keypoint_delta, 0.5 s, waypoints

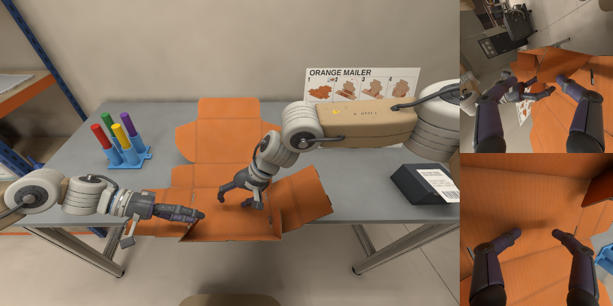R 13 488 284, -39 92 1, -92 -39 1, 52, tips 0 -34 145, 0 35 147. L -87 428 205, 92 39 -2, -37 88 29, 66, tips 0 42 145, 0 -41 147. Base. Head 0 45. Camera 1299, 0 71 71, 100 0 0

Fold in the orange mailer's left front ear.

R503509500510506500483492499t500485502i500500500 L522511486499499482495507485t500499501i500500500 B500500500
